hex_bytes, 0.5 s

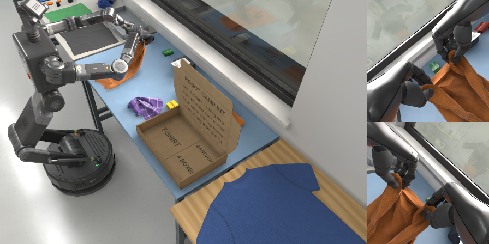R -264 1195 1832, -8 98 20, 43 -14 89, 0, tips 16 44 122, 17 59 126, 4 58 125, -13 52 122, -28 54 109. L -337 1195 1900, 19 98 -7, -92 15 -35, 2, tips 16 -44 122, 20 -60 125, 4 -60 125, -13 -54 121, -28 -56 109. Base. Camera 1385, 0 74 68, 100 -1 0

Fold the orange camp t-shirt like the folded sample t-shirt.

82C8306EA81281E805FFF80080080080080080080080080080080080080080080081C7D36E57DE7FD7FEFFF800800800800800800800800800800800800800800800800800800
